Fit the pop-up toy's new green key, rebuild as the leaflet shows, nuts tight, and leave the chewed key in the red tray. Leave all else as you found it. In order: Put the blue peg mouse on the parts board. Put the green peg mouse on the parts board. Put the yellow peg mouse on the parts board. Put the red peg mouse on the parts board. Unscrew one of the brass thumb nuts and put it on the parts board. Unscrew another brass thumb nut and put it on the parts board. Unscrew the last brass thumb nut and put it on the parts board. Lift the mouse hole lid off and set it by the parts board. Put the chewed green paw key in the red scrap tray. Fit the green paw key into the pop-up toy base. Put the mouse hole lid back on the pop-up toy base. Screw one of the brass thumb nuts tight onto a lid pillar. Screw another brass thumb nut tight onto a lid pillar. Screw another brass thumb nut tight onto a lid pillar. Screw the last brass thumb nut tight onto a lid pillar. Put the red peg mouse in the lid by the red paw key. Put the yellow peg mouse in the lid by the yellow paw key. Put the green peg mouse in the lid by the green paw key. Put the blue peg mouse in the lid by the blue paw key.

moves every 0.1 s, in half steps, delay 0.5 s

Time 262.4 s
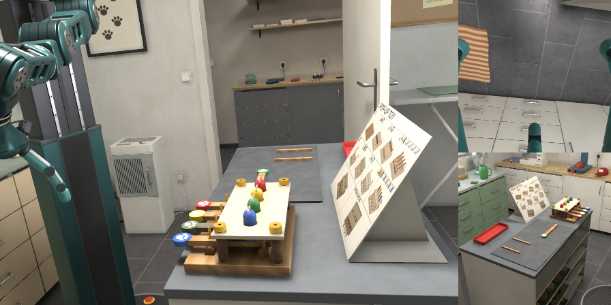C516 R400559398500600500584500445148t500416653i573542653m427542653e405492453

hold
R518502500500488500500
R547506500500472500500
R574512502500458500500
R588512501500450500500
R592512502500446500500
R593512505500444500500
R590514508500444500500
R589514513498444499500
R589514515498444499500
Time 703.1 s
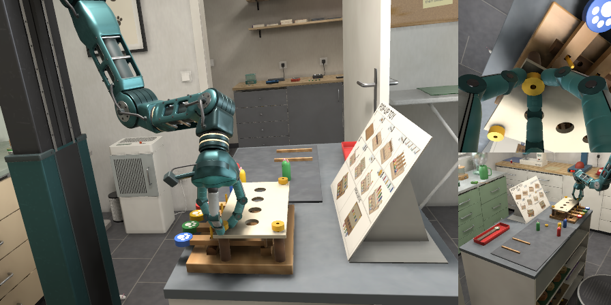C516 R486590426501600501526499596019t500481652i515509652m485509652e439533485

Rt500499500i501500500m499500500
R499500501500476500500
R499500501500420500500t500498500i501501500m499501500
R499500501500390500500t500498500i502501500m498501500
R499500501499380499500t500497500i503502500m497502500
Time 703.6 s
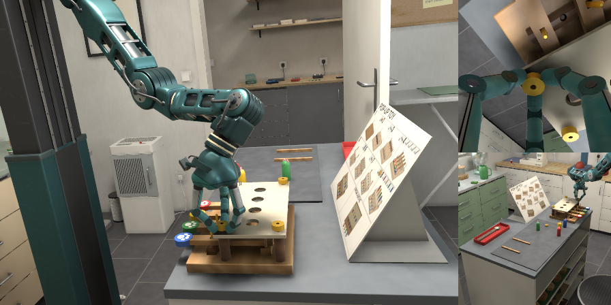C516 R487590426501600500597499524019t500481652i515509652m485509652e454520472

R500500500499378499500t500497500
R499500499499378499500t500498500
R500500497499380499500
R499500499499380499500
R499500499497382497500t500504501i497498501m503498501
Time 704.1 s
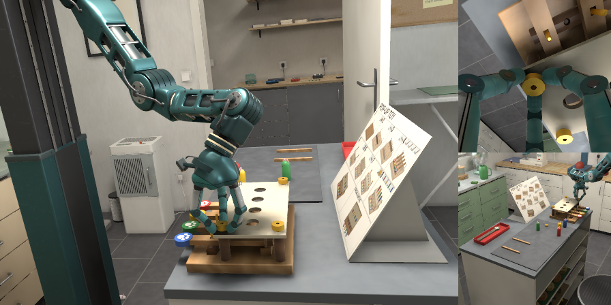C516 R487590426500600501591500541024t500479652i517510652m482510652e451524476

R499500499497386497500
R501498499497414497500t500500499i496498500
R504500501497458497500t500505498i498499499m501499499
Rt500510496i494497496m507496496
Rt500513496i492496496m510494495
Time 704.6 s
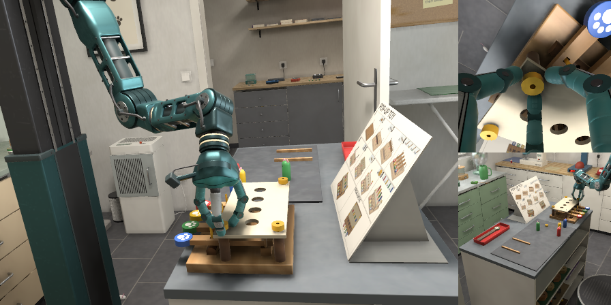C516 R486590427499600502497498600029t500476652i519511652m481511652e436535486

hold
Rt500504499i493496497m505497498
R500498500501510499500t500505498i491495496m507496497
R499498501503548500500i492495496
R500498503501588501500m507496497
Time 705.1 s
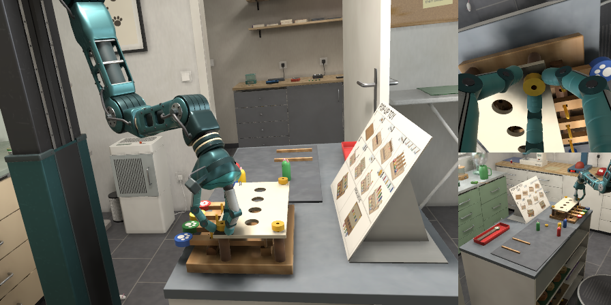C516 R486590426500600500442500581023t500478652i516509652m483510652e430537488

R501498501499610501500m508496496
R501498501499618501500t500507497i491495496m509495496
R500498500499620501500t500508497i490494495m510495495
R500498500499618501500i489494494
R500498500501618501500m511494494
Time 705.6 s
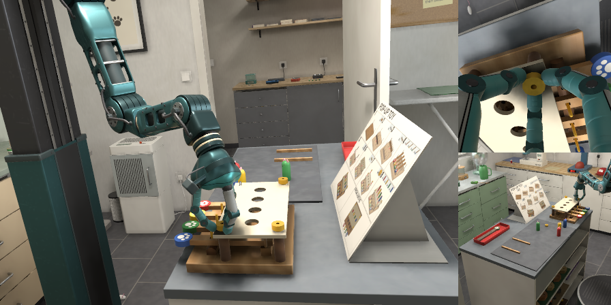C516 R486590426500600501453499588021t500480652i515509652m484509652e431537488

R500498500501618501500
R500498500501618501500
R499498501501610501500t500506497i492495496m508496496
R499498501501570501500t500502499i497498499m503499499
R499498501501520501500t500499500i501500500m499500500
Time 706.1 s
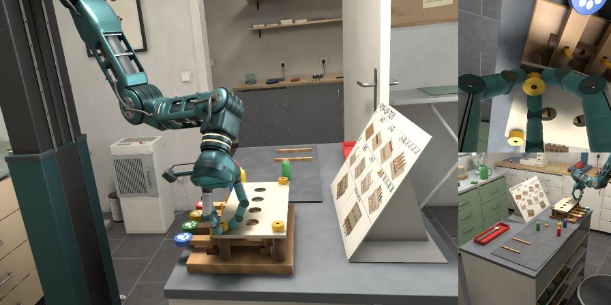C516 R487590426501600500552499585020t500481652i515509652m484509652e443531482

R499498501500458500500t500498500i501501500
R499500501499408499500t500498500i501501500m499501500
R499500501499386499500t500497500i502501500m498501500
R499500501500380500500t500498500
R500500500500380500500t500499500
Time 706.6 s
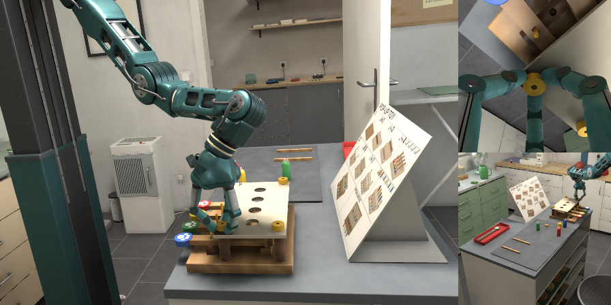C516 R487590426500600500600500509021t500480652i515509652m484509652e455518470

R500500497499382499500t500499500i503502500m498501500
R499500499497384497500
R500500500497382497500t500501501i498499501m502499501
R500500500497384497500t500503501m503498501
R499500499499392499500t500504500i496498500m504498500
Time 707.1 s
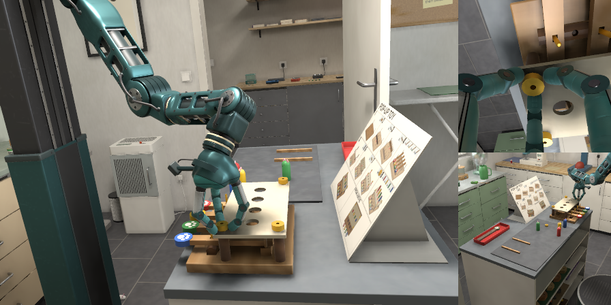C516 R486590427500600502569499573027t500477652i518510652m481511652e447528479

R499500499499430499500t500501499m502499499
R501500499500476497500t500505498i493496497m506496497
R501500501501534499500t500508497i489494495m510494495
R501500501500582500500i491495495m508495496
R501500501500608500500i491495495m508495496
